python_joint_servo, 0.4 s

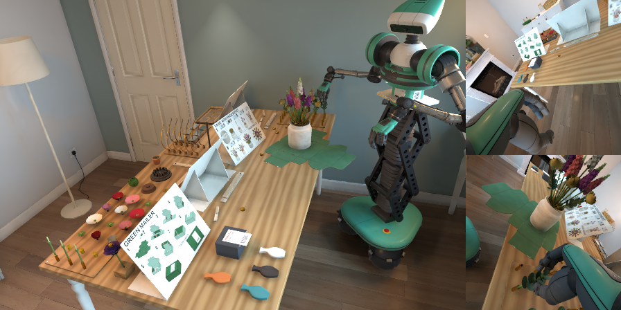R joints -34 27 64 83 78 -87 -86, 125 -604 175, 0 0 -100, 89 46 0, 19, tips 15 30 124, 25 63 126, 6 65 125, -9 40 64, -21 39 57. L joints -5 48 6 126 39 -79 23, 418 319 325, 0 0 -100, -100 0 0, 28, tips 15 -25 124, 24 -68 126, 6 -69 125, -10 -40 66, -21 -39 60. Torso joints 448. Base. Camera 1466 1471 1152, -24 -83 -50, -94 32 -9
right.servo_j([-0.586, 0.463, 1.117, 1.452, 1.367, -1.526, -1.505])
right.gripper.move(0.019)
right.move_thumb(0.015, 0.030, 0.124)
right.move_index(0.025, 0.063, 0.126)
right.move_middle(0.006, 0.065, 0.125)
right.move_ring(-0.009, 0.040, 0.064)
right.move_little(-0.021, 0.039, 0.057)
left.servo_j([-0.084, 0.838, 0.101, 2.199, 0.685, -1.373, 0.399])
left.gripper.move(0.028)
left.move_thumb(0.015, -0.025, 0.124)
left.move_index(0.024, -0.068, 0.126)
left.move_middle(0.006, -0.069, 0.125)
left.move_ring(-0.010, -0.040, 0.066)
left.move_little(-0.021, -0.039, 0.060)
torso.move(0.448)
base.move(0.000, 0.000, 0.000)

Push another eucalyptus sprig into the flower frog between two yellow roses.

right.servo_j([-0.623, 0.478, 1.179, 1.547, 1.398, -1.591, -1.422])
right.gripper.move(0.004)
right.move_thumb(0.016, 0.045, 0.120)
right.move_index(0.023, 0.054, 0.123)
right.move_middle(0.006, 0.058, 0.123)
right.move_ring(-0.010, 0.041, 0.059)
right.move_little(-0.020, 0.040, 0.054)
left.move_ring(-0.010, -0.041, 0.066)
